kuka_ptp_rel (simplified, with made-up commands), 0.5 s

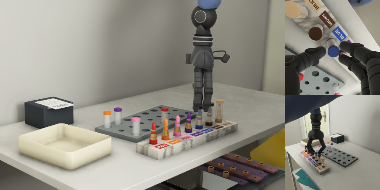R joints 117 29 -115 125 -63 15 65, 595 -51 106, -4 8 -100, -50 86 9, 26, tips 0 -25 176, 15 23 178, -15 24 178. Torso joints 571. Camera 67 1276 472, 47 -85 -24, -87 -49 2

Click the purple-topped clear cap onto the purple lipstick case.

PTP_REL {A1 0.27, A2 -4.38, A3 -1.80, A4 -12.59, A5 -0.36, A6 5.35, A7 -11.82}
GRIP(22.7)
SET_thumb({thumb_x 0.0, thumb_y 3.2, thumb_z -0.1})
SET_index({index_x 0.0, index_y -2.1, index_z 0.0})
SET_middle({middle_x 0.0, middle_y -3.1, middle_z -0.9})
